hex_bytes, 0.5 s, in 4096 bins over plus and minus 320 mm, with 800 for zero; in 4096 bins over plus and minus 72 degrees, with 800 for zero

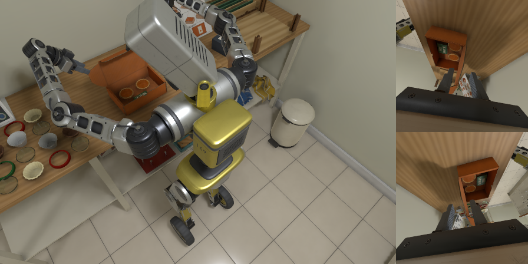R -205 777 1068, -47 79 -40, 64 -1 -76, 38. L -481 778 834, 47 79 39, -64 0 76, 38. Base. Camera 1007, 1 84 55, 100 -2 0

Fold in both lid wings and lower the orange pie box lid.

8028018FB800800800FFF7FF8018FB8067F67FCFFF800800800
